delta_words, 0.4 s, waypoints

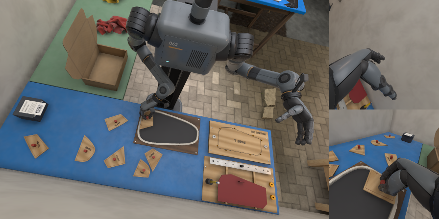R 13 939 323, 4 90 -44, -99 0 -10, 10, tips 17 32 123, 25 59 125, 6 57 124, -13 41 61. L 544 502 144, -65 11 -75, -76 -2 66, 96, tips 17 13 122, 29 -106 123, 6 -107 125, -18 -107 121. Base. Camera 992, 12 92 37, 99 -13 0

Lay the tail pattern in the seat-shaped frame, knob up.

R right 1 down 10 away 1 tipnear 2 close 10t500505499i500497499m500498500r500500500 L left 1 tipaway 0 B500500500
